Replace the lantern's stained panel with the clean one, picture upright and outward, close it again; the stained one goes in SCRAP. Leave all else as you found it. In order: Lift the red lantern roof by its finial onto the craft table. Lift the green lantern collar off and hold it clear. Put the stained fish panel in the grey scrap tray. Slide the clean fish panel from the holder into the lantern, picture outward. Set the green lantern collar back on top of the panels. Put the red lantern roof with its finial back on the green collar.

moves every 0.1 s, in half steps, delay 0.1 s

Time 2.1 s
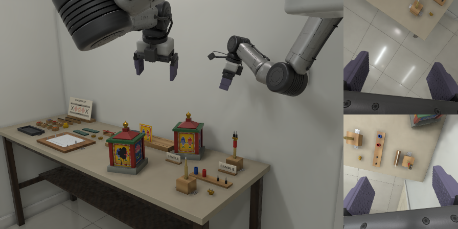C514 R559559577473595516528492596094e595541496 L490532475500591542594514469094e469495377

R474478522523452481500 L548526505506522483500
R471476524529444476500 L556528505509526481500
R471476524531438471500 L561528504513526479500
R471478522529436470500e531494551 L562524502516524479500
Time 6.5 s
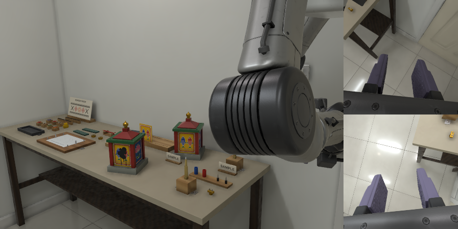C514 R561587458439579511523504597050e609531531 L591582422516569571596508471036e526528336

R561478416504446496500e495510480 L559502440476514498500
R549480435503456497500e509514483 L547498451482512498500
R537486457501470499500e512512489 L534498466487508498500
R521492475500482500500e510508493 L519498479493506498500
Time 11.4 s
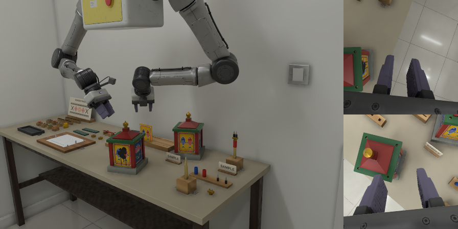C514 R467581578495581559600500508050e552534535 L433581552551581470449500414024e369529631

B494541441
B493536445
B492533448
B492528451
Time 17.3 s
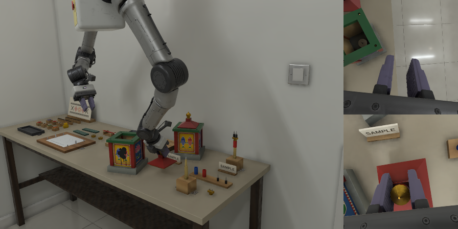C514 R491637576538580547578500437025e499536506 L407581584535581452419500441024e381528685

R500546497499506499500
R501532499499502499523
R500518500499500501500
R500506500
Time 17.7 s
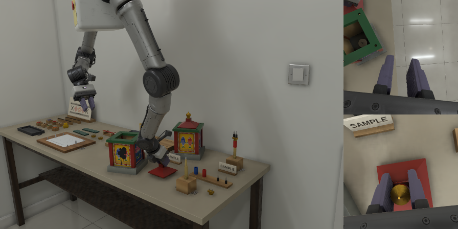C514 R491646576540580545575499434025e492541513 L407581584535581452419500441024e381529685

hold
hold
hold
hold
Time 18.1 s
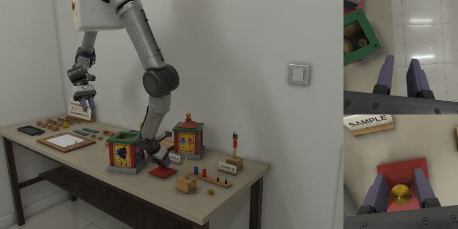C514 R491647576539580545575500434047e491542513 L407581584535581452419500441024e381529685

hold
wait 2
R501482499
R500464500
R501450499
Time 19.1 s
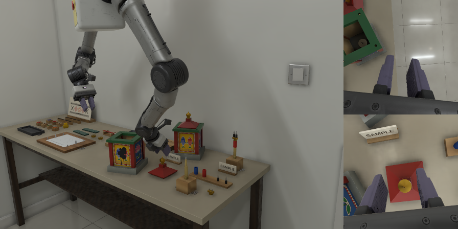C514 R490630576538580545577499436048e499536505 L407581584535581452419500441024e381529685

R455426528500478500500
R444430533500478500500
R437438535500478500500
R431446540501476501500
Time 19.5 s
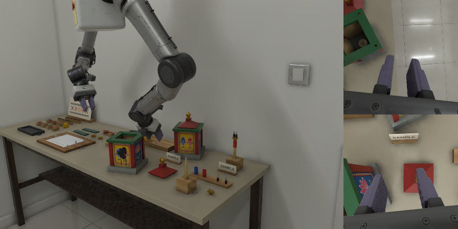C514 R479615582531580551586499449048e505532504 L407581584535581452419500441024e381529685

R431454543501476501500
R435464536500480500500
R442476529500484500500
R457488524500488500500
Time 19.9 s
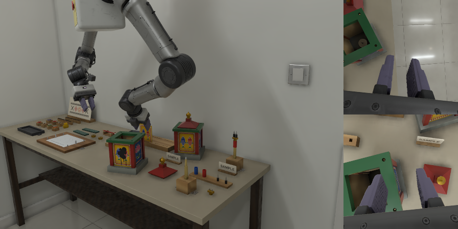C514 R465605590522580555593500463048e506533510 L407581584535581452419500441024e381529685

R470500517500490500500
R486514508
R496522501
R501516499
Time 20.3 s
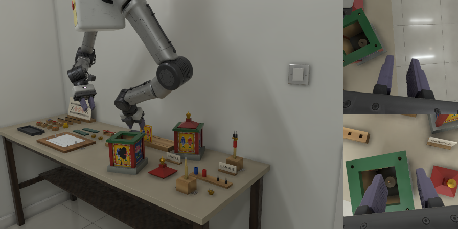C514 R460607593519580556595500468048e504535514 L407581584535581452419500441024e381529685

hold
R500500500
hold
R500504500
R500524500499498501500e497502511
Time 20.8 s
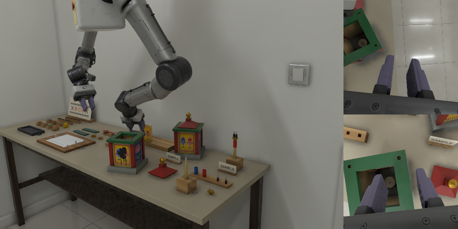C514 R460608593519580557595500468048e503536514 L407581584535581452419500441024e381529685

R499546499e490508515
R500550500
R497544500
R500536500
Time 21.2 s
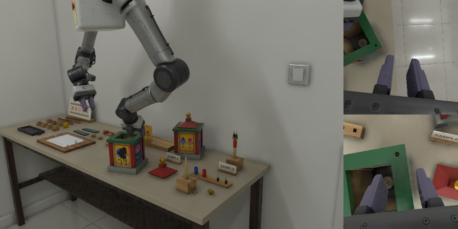C514 R460617593518581556595500469048e501537517 L407581584535581452419500441024e381529685

R500526500
R500514500
hold
hold
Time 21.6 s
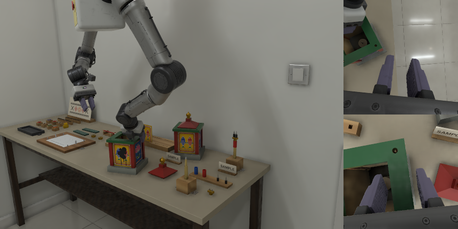C514 R459622593518581556595500469048e498539518 L407581584535581452419500441024e381528685

R501500499500500500460
R501500499500500500460
R500500500500500500460
hold
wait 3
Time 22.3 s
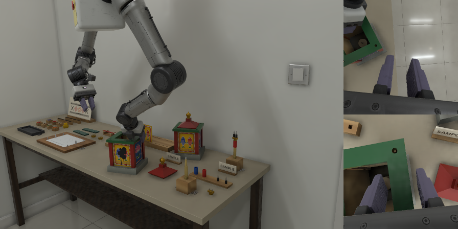C514 R460622593518581556595500469048e498539518 L407581584535581452419500441024e381528685

hold
R500500500500500500460
hold
hold
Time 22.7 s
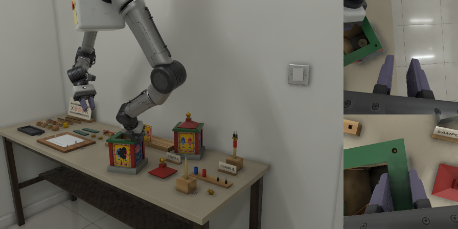C514 R460622593518581556595500469028e498539518 L407581584535581452419500441024e381528685

hold
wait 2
R500490500
R500480500
R501474501
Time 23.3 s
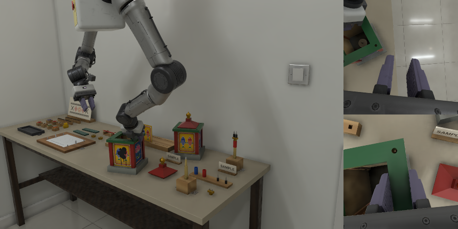C514 R459621593518581556595500469027e498539517 L407581584535581452419500441024e381528685

R500470500
R503458497
R506448492500502500500
R518438481500504500500
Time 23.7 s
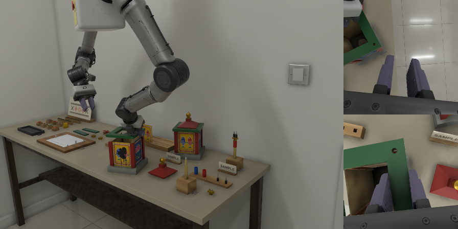C514 R460614592518581556595500469027e502537516 L407581584535581452419500441024e381528685

R531432466500504500500
R549444447500508500500
R559462434500512500500e534454430 L504500499
R566482427500514500500e527454426 L521504497500496500500
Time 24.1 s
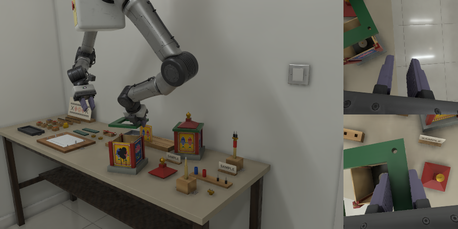C514 R466601585520581555594500466027e509530506 L408581584535581452419500441024e381528685

R571496423501516499500e517456424 L547512495500488500500
R571508420501520499500 L564522492500478500500
R568512423500520500500 L568530494500472500500
R563516430500520500500 L570538495500466500500
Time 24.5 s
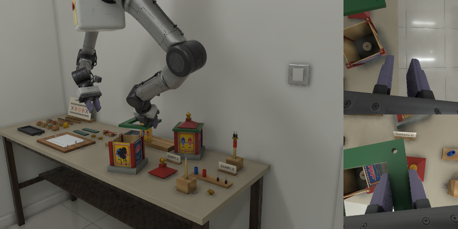C514 R481599569528580553589500454027e513520490 L416584583539580455425500434024e383532682

R559516437499520499500 L570542495500464500500
R543512449499514499500 L564546495500464500500
R530506464500508500500 L562550497501466501500
R518504481 L558552498501466501500
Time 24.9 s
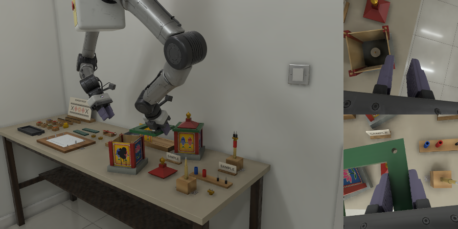C514 R493602555535581548582499443027e511514479 L431593581549580467444500417024e384537673

L554550496500468500500
L542546499500474500500
L531542498500482500500
L517536501500490500500
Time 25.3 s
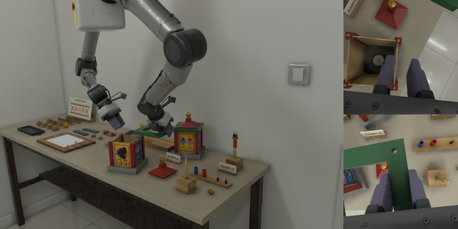C514 R495602553535581548581499442027e511513477 L442604581555581479464500407024e386542662

L504528502
L499516501
hold
hold
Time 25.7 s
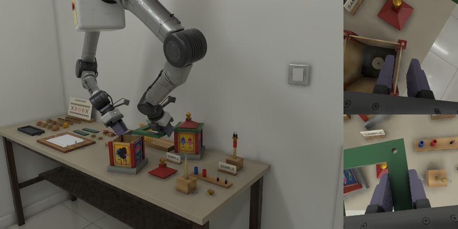C514 R495602553535581548581499442027e511513477 L444610581556581481469500405024e388543659

hold
L500500500
L500504500
L501524499
L501546499
L501552499
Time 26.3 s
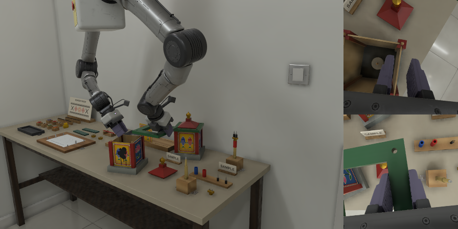C514 R495602553535581548581499442027e511513477 L444612581556581481468500405024e388543658

L499550499
L499542499
L499532501
L501516501
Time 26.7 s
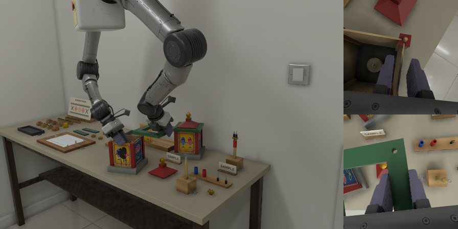C514 R495602553535581548581499442027e511513477 L444623580556581481469500405024e390545654

hold
L500500500
L499500501500500500476
hold
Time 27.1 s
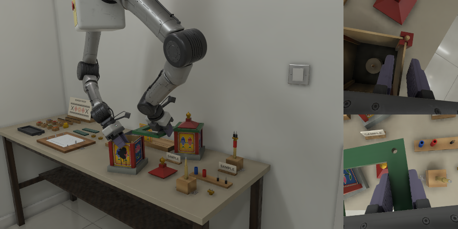C514 R495602553535581548581499442027e511513477 L445625580556581481469500405024e391545653

L500500500
hold
hold
hold
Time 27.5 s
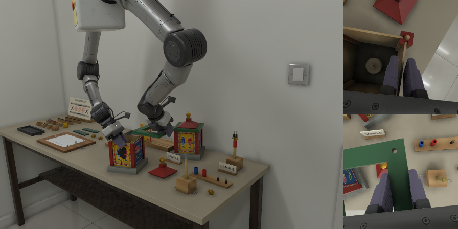C514 R495602553535581548581499442027e511513477 L444625580556581481468500405008e391545653

hold
hold
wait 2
L500478500
L500456500
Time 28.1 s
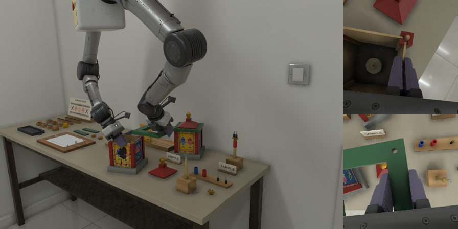C514 R495602553535581548581499442027e511513477 L444625580556581481468500405002e391545653

L499442501
L499434499
L499430499
L501430499
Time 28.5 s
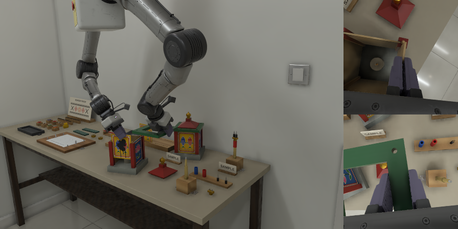C514 R495602553535581548581499442027e511513477 L444613581556581481469500405002e388544658

L501432501
L501432499
L500432500
L500436503501500499500
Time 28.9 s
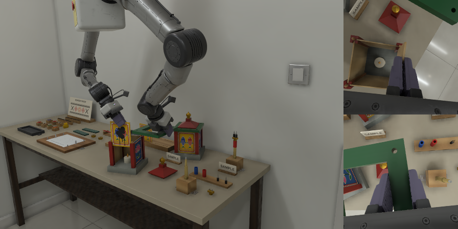C514 R495602553535581548581499442027e511513477 L444598580556581481468500405002e386542661

L499450517506500497500
L499464537509500497500
L498478565513502493500
L497488588520504489500
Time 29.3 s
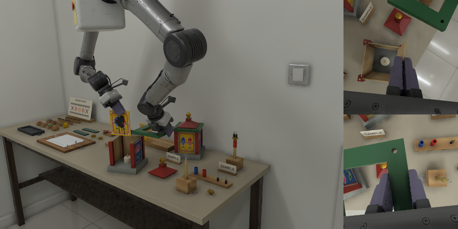C514 R495602553535581548581499442027e511513477 L444587584557581484468503405002e383540665

L496496602524506488500
L498500606526506490500
L497506612526506490500
L496510610524504488500
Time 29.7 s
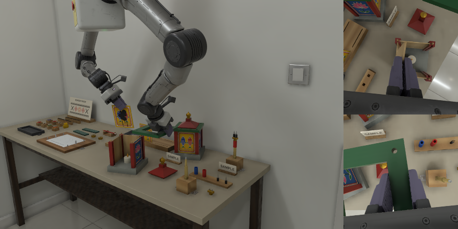C514 R495602553535581548581499442027e511513477 L443586605562578495465521409002e382532680

L495514609524504488500
L495518606526506490500
L498520606524504491500
L496522607523504489500
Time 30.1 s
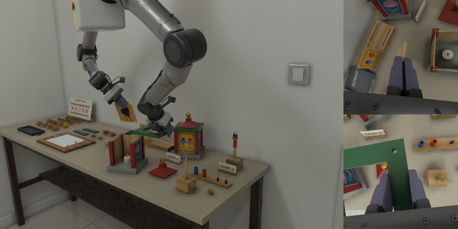C514 R495602553535581548581499442027e511513477 L443588629569572506464541416002e381522694

L496524605522504491500
L496528605522504491500
L496532602522504491500
L495534600520504492500
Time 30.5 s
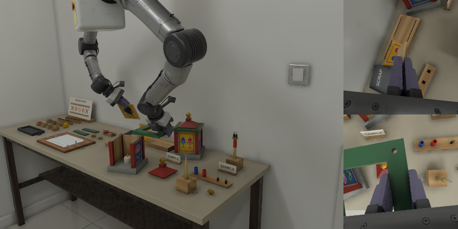C514 R495602553535581548581499442027e511513477 L442594652574565515465556425002e381513703

L495538600519504491500
L497544599519504491500
L494550593519504494500
L495554589517504495500
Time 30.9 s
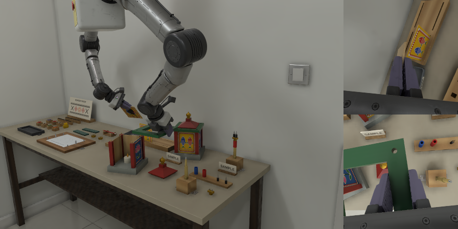C514 R495602553535581548581499442027e511513477 L441602674579557522468569435002e383510707

L497562585514502495500
L496570578513502493500
L496580564510502496500
L497584552507500499500
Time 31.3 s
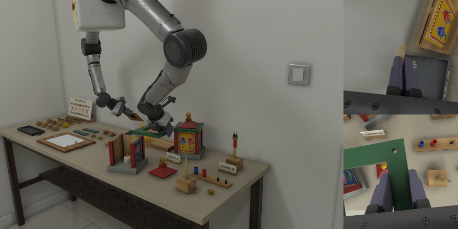C514 R495602553535581548581499442027e511513477 L440616692583550525470578445002e386516703

L497582535
L496574520503500500500
L498556507
L500540503
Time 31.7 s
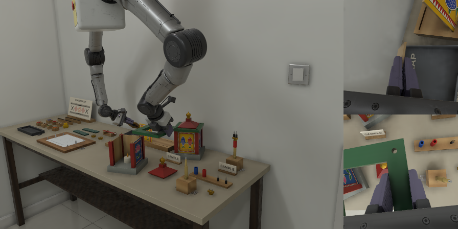C514 R495602553535581548581499442027e511513477 L440633700584548526470580448002e393529692

L499530501
L499522501
L500512500
hold
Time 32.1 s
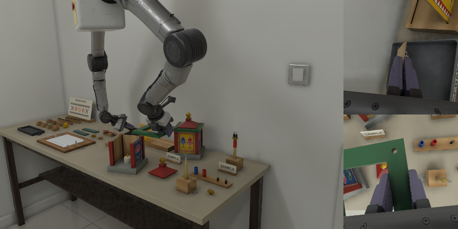C514 R495602553535581548581499442027e511513477 L440640700583548527470580448002e398536684

hold
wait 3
L500500500500500500540
L500500500500500500540
L500500500500500500540
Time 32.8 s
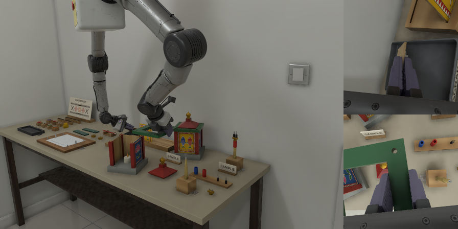C514 R495602553535581548581499442027e511513477 L440640701583549527470580448002e398536683

L500500500500500500540
L500500500500500500540
L500500500500500500540
L500500500500500500532
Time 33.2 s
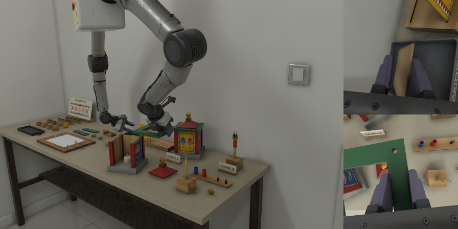C514 R495602553535581548581499442027e511513477 L440640701583549527470580448032e398536683

hold
hold
hold
hold
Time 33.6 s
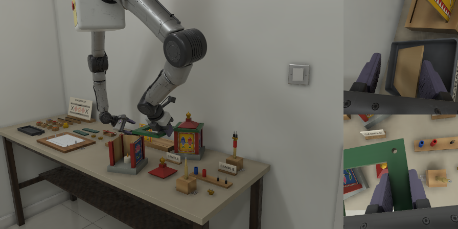C514 R495602553535581548581499442027e511513477 L440640701583549527470580448060e398536683

hold
L496494493
L489484480
L483476473
L481472468
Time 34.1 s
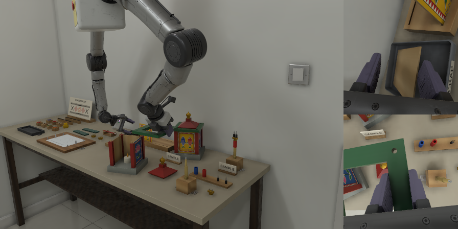C514 R495602553535581548581499442027e511513477 L438638698583549527470580448060e396535685

L487472468497500503500e478472529
L498472472490502507500
L514472474481504512464
L524470470475506518500
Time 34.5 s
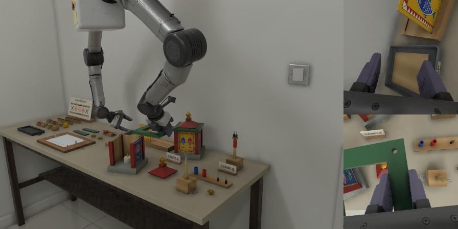C514 R495602553535581548581499442027e511513477 L437632691581553524467576444060e391528692

L534466469472508520500
L538464470471508519500
L539466472470508520500
L541468470470508520500
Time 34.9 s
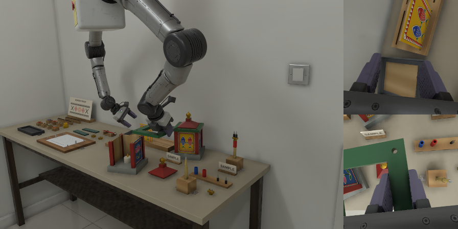C514 R495602553535581548581499442027e511513477 L444625685573568507454557432060e391518703

L542468472470508520500
L543468473470508520500
L543468473470508520500
L546468473470508520500
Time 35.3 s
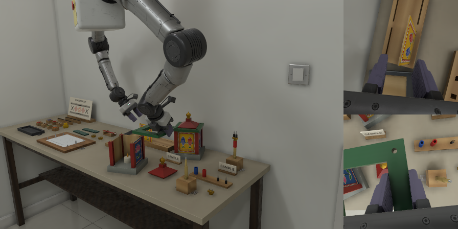C514 R495602553535581548581499442027e511513477 L453618679562578487443533425036e395511711

L545470475471508522500
L543474476474508519500
L536482480477506516500
L523494484481504512500
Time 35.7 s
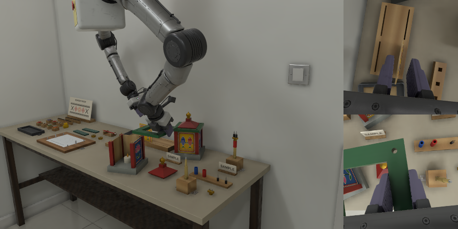C514 R495602553535581548581499442027e511513477 L462612673549581467435508424024e405506717

L513506493490502507500
L504518496
L503518500
L500510500
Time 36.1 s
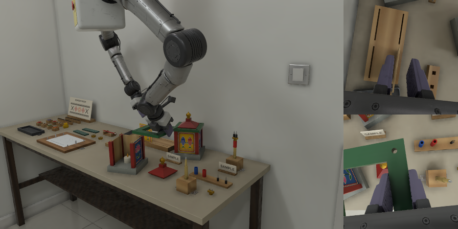C514 R495602553535581548581499442027e511513477 L465614672544581461434500425024e410506717

hold
hold
L499524499
L497548497
